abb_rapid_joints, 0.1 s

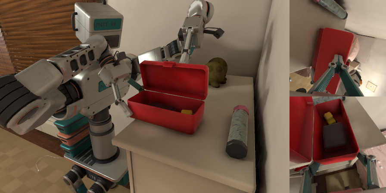R joints 129 47 -71 140 -139 134 45, 469 -219 362, 66 -5 -75, -7 -100 0, 110. L joints 122 6 -67 61 -86 88 -140, 602 -146 504, 1 -78 -62, 1 -62 78, 0. Torso joints 189. Camera 776 -701 635, -47 80 -38, 87 49 -5
T_ROB_R: MoveAbsJ [129.3,47.2,-70.7,140.0,-138.7,133.7,44.7], vmax, fine, tool0;
T_ROB_R: g_MoveTo 109.5;
T_ROB_L: MoveAbsJ [122.3,5.7,-67.4,60.9,-86.0,87.6,-140.3], vmax, fine, tool0;
T_ROB_L: g_MoveTo 0.0;
Set_torso [188.9];

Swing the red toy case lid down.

T_ROB_R: MoveAbsJ [129.3,47.2,-70.7,140.0,-138.6,133.7,44.6], vmax, fine, tool0;
T_ROB_R: g_MoveTo 104.8;
T_ROB_L: MoveAbsJ [123.0,-0.7,-67.9,55.6,-86.7,85.1,-139.2], vmax, fine, tool0;
T_ROB_L: g_MoveTo 0.3;
